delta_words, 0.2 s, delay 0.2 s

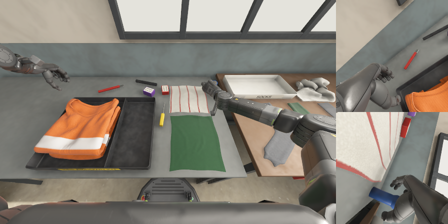R 292 497 578, 53 38 76, -82 0 58, 71, tips 15 4 124, 24 90 126, 6 90 125, -10 40 66, -22 39 60. L -531 368 454, 0 100 0, 0 0 -100, 50, tips 15 -14 124, 21 -79 126, 4 -80 125, -12 -80 121, -28 -82 109. Base. Head 0 50. Camera 561, 0 80 60, 100 0 0

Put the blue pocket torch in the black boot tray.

R right 3 down 1 away 4t500500500i500500500m500500500r500500500l500500500 L right 0t500500500i500500500m500500500r500500500l500500500 B500500500
